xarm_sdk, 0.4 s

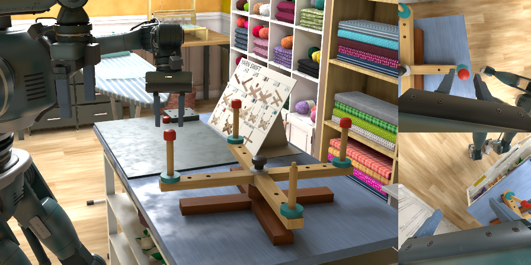R 353 -326 360, 0 0 -100, 0 100 0, 110. L 472 -70 246, 6 -34 -94, -99 -17 0, 44. Base. Camera 744 -1241 634, -16 93 -33, 99 17 0
right.set_servo_cartesian([353.1, -325.6, 360.2, 180.0, 0.0, -180.0])
right.set_gripper_position(850)
left.set_servo_cartesian([471.6, -70.4, 246.1, -179.9, -20.0, -80.5])
left.set_gripper_position(341)
base.move(0.0, 0.0, 0.0)

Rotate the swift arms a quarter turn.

right.set_servo_cartesian([353.2, -325.6, 359.9, 180.0, 0.0, -180.0])
left.set_servo_cartesian([471.8, -69.4, 232.4, -179.8, -20.0, -80.5])
base.move(0.0, 0.1, 0.0)
